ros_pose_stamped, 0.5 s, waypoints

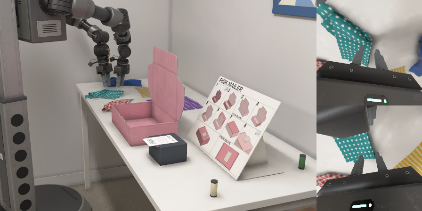R 558 4 845, -7 15 -99, 91 42 0, 33. L 521 84 836, 5 -14 -99, 91 42 -1, 33. Base. Camera -785 -1880 1412, 63 72 -29, 75 -66 1
right_pose: {position: {x: 0.5580, y: 0.0039, z: 0.8453}, orientation: {x: -0.537, y: -0.839, z: -0.047, w: 0.071}}
right_gripper: {position: 0.0332}
left_pose: {position: {x: 0.5210, y: 0.0842, z: 0.8357}, orientation: {x: 0.537, y: 0.840, z: -0.044, w: 0.060}}
left_gripper: {position: 0.0328}
base: {forward: 0.0000, left: 0.0000, turn_left: 0.000}

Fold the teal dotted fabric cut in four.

right_pose: {position: {x: 0.5034, y: -0.1024, z: 0.8815}, orientation: {x: -0.689, y: -0.723, z: -0.039, w: 0.037}}
left_pose: {position: {x: 0.4911, y: 0.0434, z: 0.8596}, orientation: {x: 0.752, y: 0.658, z: -0.026, w: 0.025}}
base: {forward: -0.0001, left: 0.0000, turn_left: 0.000}
